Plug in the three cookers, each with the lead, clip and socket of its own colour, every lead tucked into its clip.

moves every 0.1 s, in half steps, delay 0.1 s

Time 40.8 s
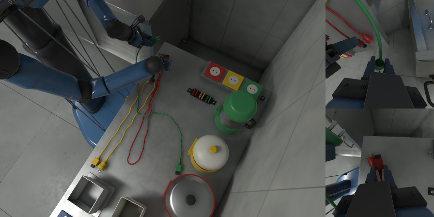C570 R491781413519583553596496472024e404739356 L474765433560576524462500593027e397726487

R502488498
hold
R500500500
hold
R504510497
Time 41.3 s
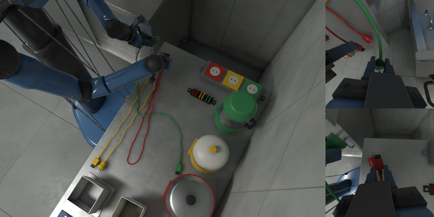C570 R491777412519583553596496472024e405739356 L474765433560576524462500593027e397726487

R513526492
R518536487
R520540486
R516540489
R509534492
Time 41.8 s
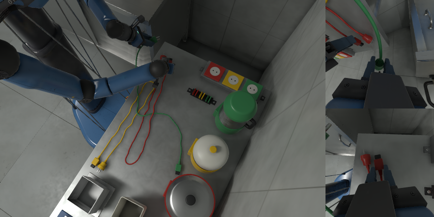C570 R495786410518583553596497472024e407738356 L474765433560576524462500593027e397726487

R502524498498500498514
R500510500
R498502500500500500500
hold
hold
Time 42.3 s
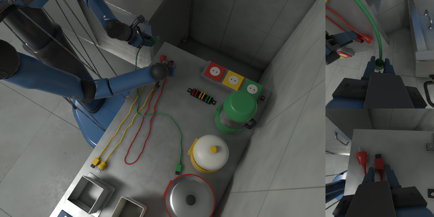C570 R495790409519583552596496472038e408738356 L474765433560576524462500593027e397726487

hold
R500500500
hold
hold
R503500508500502500500
R505500517500506500500
